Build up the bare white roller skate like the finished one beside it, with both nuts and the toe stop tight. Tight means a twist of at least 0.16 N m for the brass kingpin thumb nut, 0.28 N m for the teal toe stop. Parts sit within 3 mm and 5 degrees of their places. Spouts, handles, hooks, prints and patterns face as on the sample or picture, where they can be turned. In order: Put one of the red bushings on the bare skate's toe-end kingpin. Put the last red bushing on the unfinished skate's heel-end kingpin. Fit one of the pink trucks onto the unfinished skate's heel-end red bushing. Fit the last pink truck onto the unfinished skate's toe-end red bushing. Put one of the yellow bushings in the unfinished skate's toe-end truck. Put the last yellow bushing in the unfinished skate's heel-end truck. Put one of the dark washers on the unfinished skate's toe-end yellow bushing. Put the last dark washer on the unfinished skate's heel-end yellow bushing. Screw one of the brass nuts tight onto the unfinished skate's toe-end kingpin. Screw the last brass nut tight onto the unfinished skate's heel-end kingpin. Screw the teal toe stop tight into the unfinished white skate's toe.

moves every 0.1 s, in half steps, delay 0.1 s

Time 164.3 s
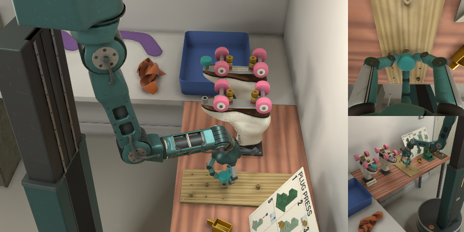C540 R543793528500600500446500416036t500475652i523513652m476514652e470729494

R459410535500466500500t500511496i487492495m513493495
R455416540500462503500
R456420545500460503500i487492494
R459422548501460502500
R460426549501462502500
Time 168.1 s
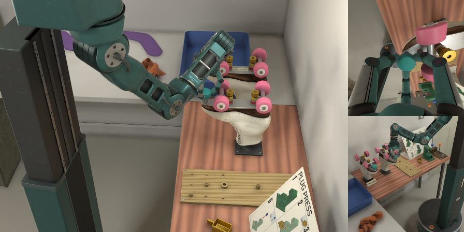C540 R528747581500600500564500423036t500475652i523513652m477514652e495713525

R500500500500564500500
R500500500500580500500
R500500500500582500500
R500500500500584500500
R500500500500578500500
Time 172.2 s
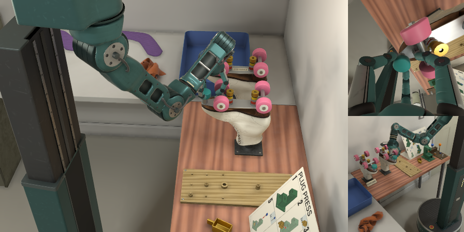C540 R532747583499600499543500410050t500468652i527516652m468518653e495713525

R457500523t500499500
R465500504m507496498
R479502470m504498499
R491502443m501500500
R503502439
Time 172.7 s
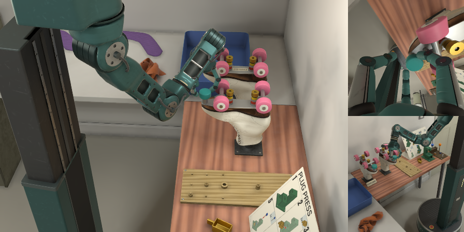C540 R525746583501600500544500410053t500467652i534520653m473516652e490717522

R514502459i492495498
R530500497i495497499
R544500524i499499500
R541502536t500505499
R524502534t500506499
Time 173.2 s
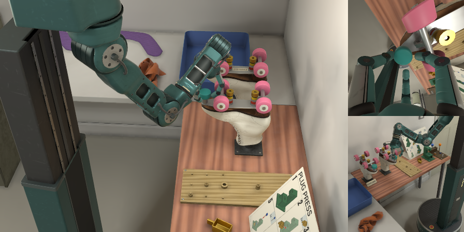C540 R529746578500600500544500410051t500463653i527516652m472516652e493716522

R490500533
R465498533t500501500
R457500523t500499500i502501500
R465500510m507496498
R483502501m504498499
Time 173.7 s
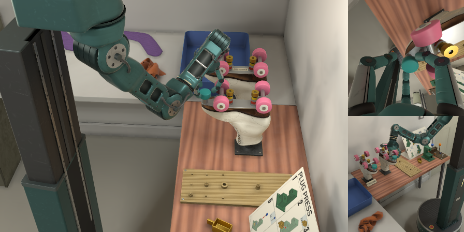C540 R526746586500600500543500410049t500468652i528516652m471517653e492715525

R495502497i498499500m501500500
hold
Ri496498500
R497500492i496497499
R494502469i495497499
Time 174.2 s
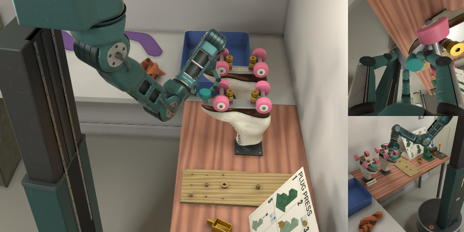C540 R525746586500600500544500410051t500467652i531518653m472516652e491715525

R494502444
R503502442i492495498
R513502462i489494498
R530500497i492495498
R543500522t500501500i499500500
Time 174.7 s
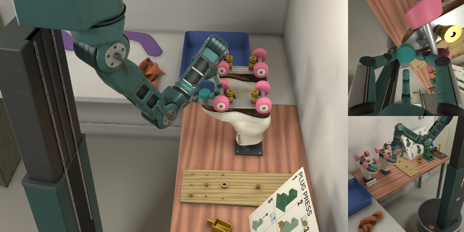C540 R526747576499600500544501410048t500465653i526515652m472516652e491717520

R540500535t500504500i503502501
R524502534t500506499
R492500535
R466498534t500501500
R457500523t500499500i502501500
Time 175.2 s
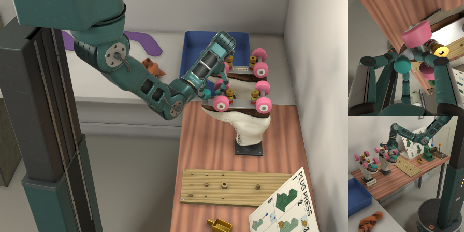C540 R530747584499600500543500410051t500468652i527516652m466520653e494714526

R465500504m507496498
R479502470m504498499
R493502442m501500500
R503502439i494497499
R514502459i492495499
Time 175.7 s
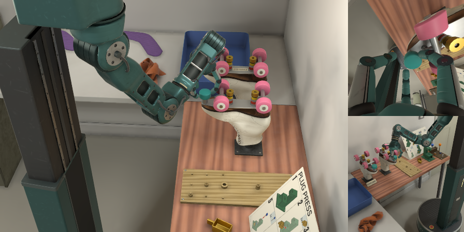C540 R525747581501600500544500410053t500467652i535520653m473516652e490717522

R530500497
R544500524i499499500
R541502536t500505499
R524502534t500506499
R490500533
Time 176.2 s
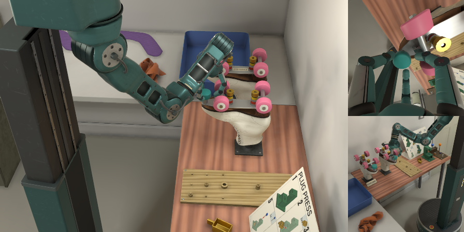C540 R531747581499600500544500410048t500467652i527515652m472516653e495714524

R465498533t500501500i503502501
R457500523t500499500
R465500504m507496498
R479502470m503498499
R491502443i498499499m501500500
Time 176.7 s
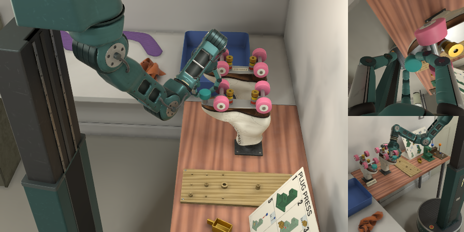C540 R525747585500600500543500410051t500467652i532518653m472516652e491716524

R503502439i494497498
R515502460i491495498
R530500497m499500500
R544500524i499499500
R541502536t500505499
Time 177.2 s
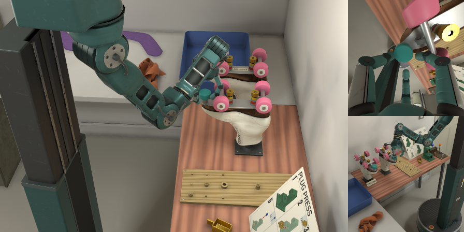C540 R527747577499600501544501410051t500463653i527515652m472516652e493716522

R524502534t500506499
R490500533
R465498533t500501500i503502501
R457498523t500499500m506497499
R465500504m507496499
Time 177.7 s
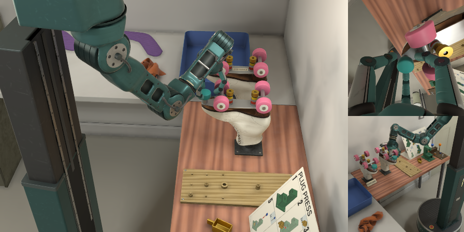C540 R528747585499600500543500410051t500468652i528516652m468519653e493714526

R479502470m503498499
R490502442i498499500m501500500
R503504439i494497499
R515502460i492495498
R532498495i495497499
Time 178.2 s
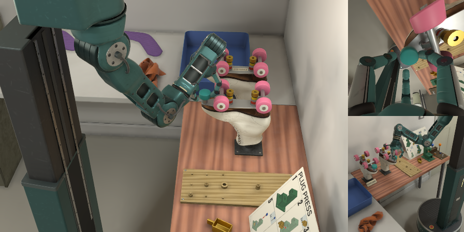C540 R525747577500600500543500410050t500467652i530517653m472516652e490718520

R544500524i499499500m499500500
R541502536t500505499
R527502537t500506499i501501500
R494502535
R468498533t500501500
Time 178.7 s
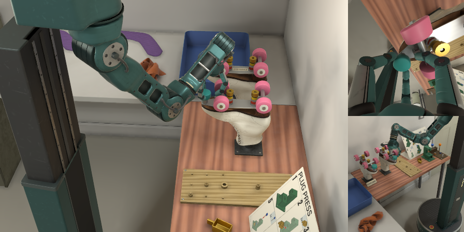C540 R531747582499600499544500410048t500467652i526515652m470517653e495714524

R454498523t500499500m505497499
R461500505m507496499
R476502473
R491502443i498499500m501499500
R505504438i494497499
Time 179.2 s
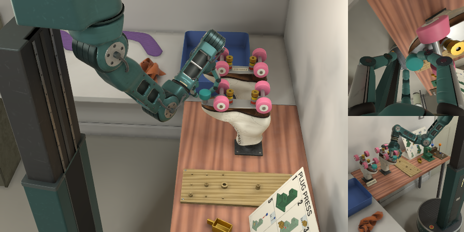C540 R524747584501600501544501410053t500467652i535520653m473516652e490717522

R516502452i491495499
R531498491i493496499
R542500521i498499500
R540500538t500505499i501500500
R533500542t500506499
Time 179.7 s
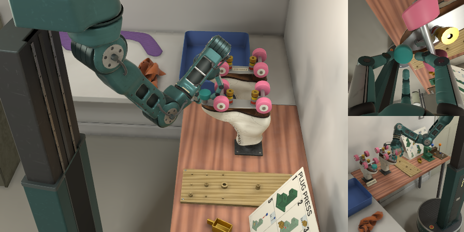C540 R529747578499600500544500410050t500463653i527515652m473516652e494715523

R500504538t500505499
R472500529t500501500m501499500
R469500506t500499500m506497499
R484500482m508496498
R498502478m505497499
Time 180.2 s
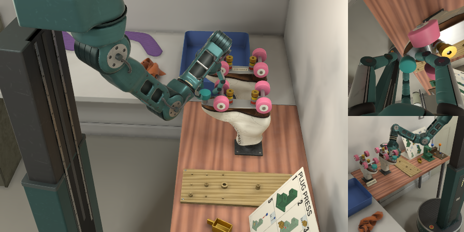C540 R528747583500600500543500410049t500468652i528516652m470517653e493715524

Rm501499500
R505500493
Rm499501500
Rt500502500i498499500m502499500
R497500502500502500500t500504500i496498500m504498500
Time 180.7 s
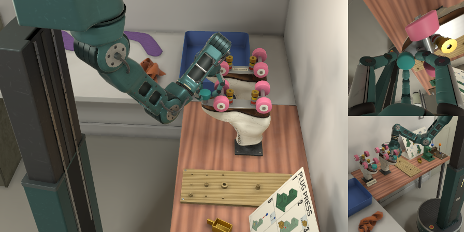C540 R528747581500600500543500410048t500467652i528516652m472516652e492716523

R500502503500504500500t500504500
R501504502500506500500t500504500i496498500m504498500
R502504499500510500500t500504500i501500500m504498500
R500502497500532500500t500504500m499500500
R499502498499556498500t500502499i497498499m503498499
